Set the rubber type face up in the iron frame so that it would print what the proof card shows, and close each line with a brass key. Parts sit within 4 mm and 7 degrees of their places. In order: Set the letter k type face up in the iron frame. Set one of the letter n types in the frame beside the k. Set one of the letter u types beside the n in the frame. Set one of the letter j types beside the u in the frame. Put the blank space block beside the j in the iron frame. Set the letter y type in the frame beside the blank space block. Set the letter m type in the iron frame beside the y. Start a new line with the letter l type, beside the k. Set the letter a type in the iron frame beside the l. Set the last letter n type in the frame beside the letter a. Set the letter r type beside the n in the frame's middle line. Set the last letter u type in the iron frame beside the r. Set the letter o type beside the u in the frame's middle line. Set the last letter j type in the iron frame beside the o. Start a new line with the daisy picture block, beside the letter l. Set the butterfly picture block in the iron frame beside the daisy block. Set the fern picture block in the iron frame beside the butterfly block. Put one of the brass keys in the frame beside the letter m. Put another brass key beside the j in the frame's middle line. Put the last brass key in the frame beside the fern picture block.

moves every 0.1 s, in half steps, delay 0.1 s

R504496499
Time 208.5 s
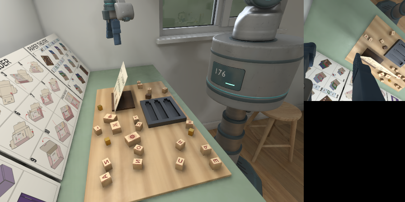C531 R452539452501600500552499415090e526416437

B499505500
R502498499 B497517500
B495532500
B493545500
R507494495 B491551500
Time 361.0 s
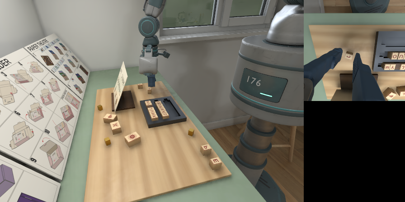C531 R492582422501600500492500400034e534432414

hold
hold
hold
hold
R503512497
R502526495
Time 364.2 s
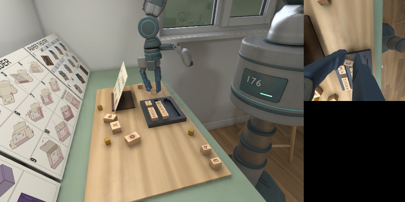C531 R499581404511599499599489493023e534431401

R507504484501454497500
R506504493499476498500
R503502497500492500500
hold
R504498499500500500500
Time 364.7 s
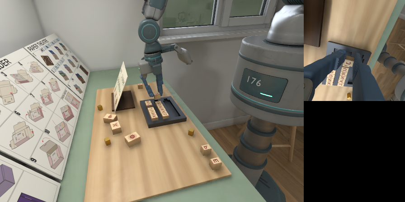C531 R500583401513599503597487522023e533432399

hold
R502496499
hold
hold
hold
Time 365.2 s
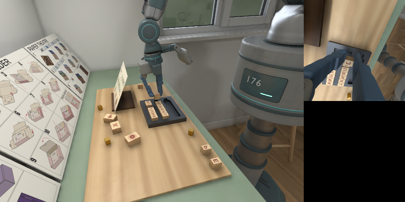C531 R500583401513599503596487523023e533432399

R504510499
R503520497
R504516490
R505506485
R504504490
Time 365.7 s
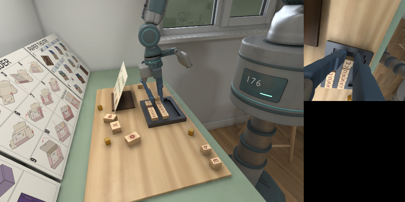C531 R500586399513599503596487523023e531435397

R503506497
R499504498
R497502497499498503500
R497504499499498507500
R503502501496500512500
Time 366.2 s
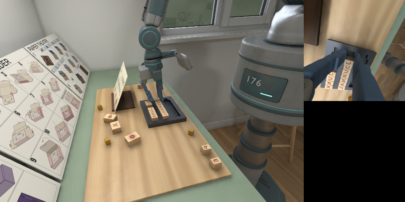C531 R500588398511599502597489523023e531436397

R504502500496500517500
R505502502497500514500
R505500502499500507500
hold
hold
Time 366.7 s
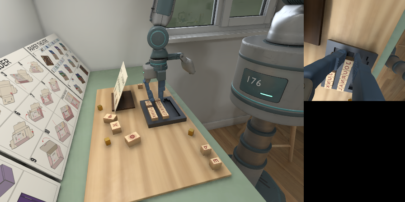C531 R500589399501600499597499523023e532434399

R506496500501500502510
R509494501501500502505
hold
hold
hold
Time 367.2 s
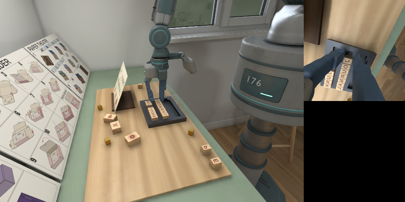C531 R501588399501600500597499523028e532433399

hold
R502498499
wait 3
R503474497500502500500
R499454487500510500512
R489456457500528500500
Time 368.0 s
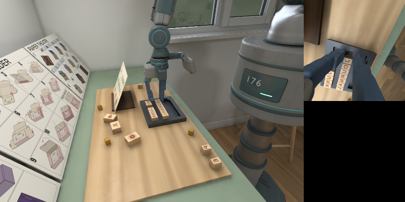C531 R500585398501600500598499522028e535430398

R478472425500548500500
R468484403500556500500
R466490397500556500500
R466496397498556501500
R466498397498556501500
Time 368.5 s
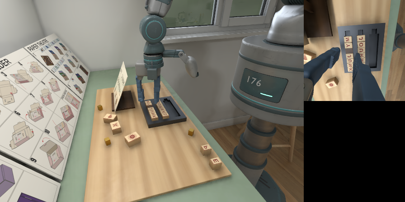C531 R493580376501600501597499476040e535430382

R466500397498556501500
R466502397498556501500
R467504401496554501500
R470504409496552501500
R477506427498544501500
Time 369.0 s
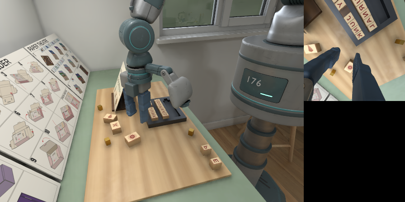C531 R483581349501600501572500431040e534439367

R484506450498534501500
R492504475498520501500
R499502492
hold
hold
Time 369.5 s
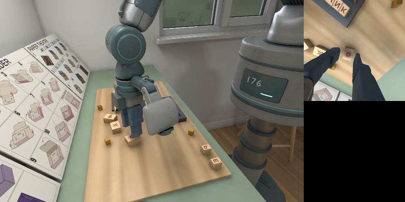C531 R480583340501600500555499417040e534443363

hold
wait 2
R500512500
R500526500
R501536502
R500534504
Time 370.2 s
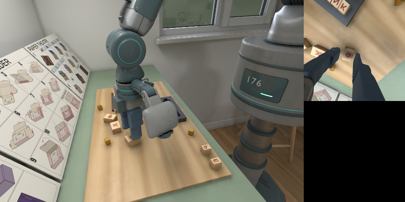C531 R479587340501600500555499417040e532447362

R498524505
R498510505
hold
hold
R503498501500500500480
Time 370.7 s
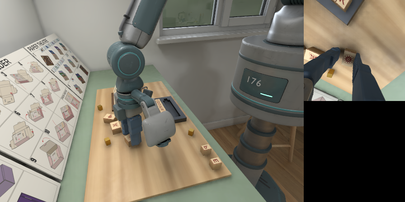C531 R479591341501600500555499417040e531449362

hold
hold
hold
hold
hold
R503472501
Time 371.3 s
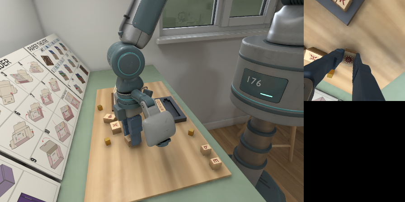C531 R479592341501600500555499417029e530449362

R509448505500494500500
R530442527497470499500
R558454552497446497500
R576470571496434495500
R584486581498430494500
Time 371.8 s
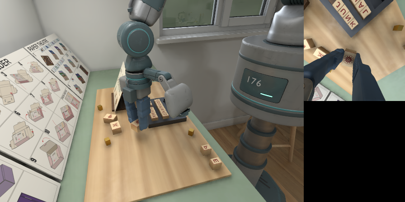C531 R489580351503600498581496441029e536435369

R587498584500428494500
R587502584500428494500
R584504581501430493500
R579506574501434493500
R562508557501446493500
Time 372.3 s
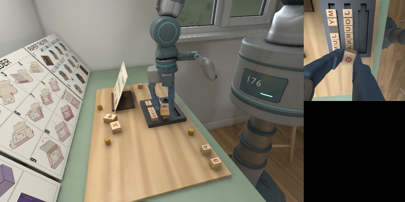C531 R511581372509600499600491503029e539427380

R542510541502458495500
R523506521503476497500
R511502506
R504500500
hold
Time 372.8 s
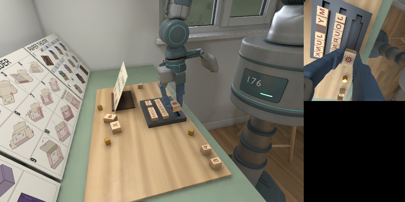C531 R517583378511599502597488523029e538427382

hold
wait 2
R503510497
R503522497
R501522497
R499512498
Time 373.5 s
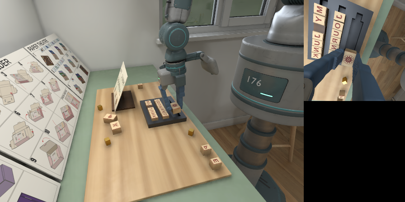C531 R517586378512599502597488523029e536430382

R499506496
R498502494499500503500
R499504492499500507500
R503504490497498510500
R504504490496498512500
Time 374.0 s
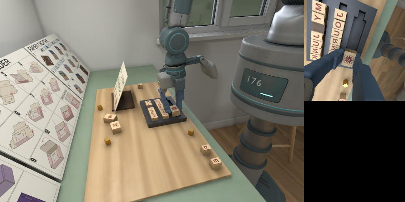C531 R516588377508600502597492522029e536431381

R508504493496500512500
hold
hold
R504498499
hold
